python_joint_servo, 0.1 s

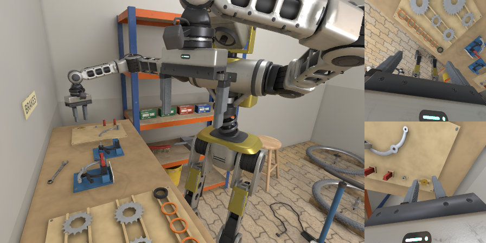R joints 22 93 -37 70 98 -77 -114, 318 -645 939, 1 1 -100, 100 3 1, 34. L joints 114 26 -93 80 -69 101 -124, 476 111 1167, 0 0 -100, 0 -100 0, 110. Torso joints 448. Base. Camera 785 310 1283, -77 -54 -34, -59 81 4
right.servo_j([0.384, 1.618, -0.641, 1.215, 1.714, -1.343, -1.994])
right.gripper.move(0.034)
left.servo_j([1.998, 0.450, -1.631, 1.400, -1.210, 1.758, -2.167])
left.gripper.move(0.110)
torso.move(0.448)
base.move(0.000, 0.000, 0.000)

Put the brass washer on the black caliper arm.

right.servo_j([0.391, 1.552, -0.630, 1.081, 1.668, -1.346, -2.099])
